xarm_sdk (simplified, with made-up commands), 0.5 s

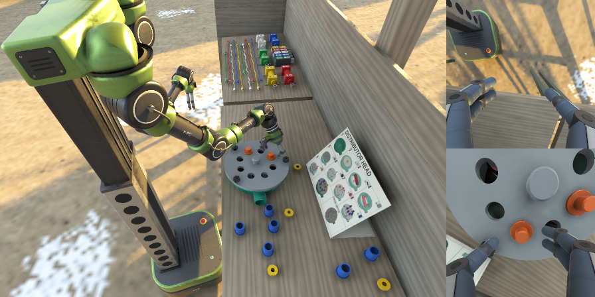R 580 18 966, 0 4 -100, -50 86 4, 69, tips 0 -44 145, 12 42 146, -12 42 146. L 264 491 1037, 0 0 -100, 22 98 -1, 79, tips 0 49 145, 12 -47 147, -12 -48 147. Base. Camera 178 -750 1888, 14 68 -72, 96 -27 -7
right.set_servo_cartesian([579.6, 18.3, 965.9, 177.8, 1.0, -149.8])
right.set_gripper_position(464)
right.move_thumb(0.0, -43.7, 145.1)
right.move_index(11.5, 42.1, 146.2)
right.move_middle(-11.5, 42.3, 146.3)
left.set_servo_cartesian([264.0, 490.7, 1037.0, -179.7, -0.2, 167.3])
left.set_gripper_position(536)
left.move_thumb(0.0, 48.9, 145.5)
left.move_index(11.5, -47.5, 147.0)
left.move_middle(-11.5, -47.8, 146.6)
base.move(0.0, 0.0, 0.0)

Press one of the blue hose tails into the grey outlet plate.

right.set_servo_cartesian([490.0, -81.7, 1000.4, 179.3, 0.5, -160.0])
right.set_gripper_position(540)
right.move_thumb(0.0, -49.3, 145.0)
right.move_index(11.5, 47.9, 146.1)
right.move_middle(-11.5, 47.8, 146.1)
left.set_servo_cartesian([263.5, 490.6, 1037.1, -179.7, -0.2, 167.3])
left.set_gripper_position(538)
left.move_thumb(0.0, 49.2, 145.4)
left.move_index(11.5, -47.8, 147.0)
left.move_middle(-11.5, -47.9, 146.8)
base.move(0.1, 0.0, 0.0)
